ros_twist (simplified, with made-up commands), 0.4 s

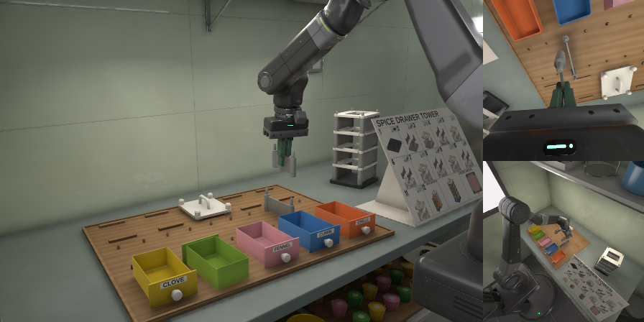R 618 8 158, 13 -3 -99, 27 96 1, 3. Base. Camera -141 702 410, 79 -57 -24, -59 -80 -3

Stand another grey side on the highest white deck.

twist: {linear: {x: 0.017, y: -0.213, z: 0.121}, angular: {x: 0.00, y: 0.00, z: -0.59}}
gripper: {position: 0.000}
cmd_vel: {linear: {x: 0.000, y: 0.000}, angular: {z: 0.000}}
